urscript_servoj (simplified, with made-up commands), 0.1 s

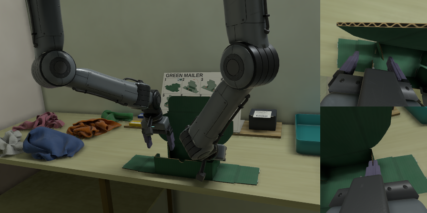R joints -10 12 -56 59 46 -2 37, 335 -141 55, 84 -1 -54, -1 -100 0, 2. L joints -15 -3 -28 82 27 -50 1, 332 76 80, 30 -1 -95, -1 -100 0, 84. Torso joints 724. Base. Camera -650 -366 525, 88 39 -26, 38 -92 -8
right: servoj([-0.1685, 0.2072, -0.9804, 1.0373, 0.8093, -0.0362, 0.6391])
right: rq_move(250)
left: servoj([-0.2642, -0.0498, -0.4932, 1.4299, 0.4636, -0.8781, 0.0238])
left: rq_move(27)
set_torso([0.724])
set_base([0.000, 0.000, 0.0000])

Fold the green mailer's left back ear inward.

right: servoj([-0.1652, 0.2076, -0.9758, 1.0312, 0.7787, -0.0677, 0.6425])
right: rq_move(255)
left: servoj([-0.3247, -0.0045, -0.4589, 1.5554, 0.4490, -0.9678, -0.0026])
left: rq_move(76)
set_torso([0.723])
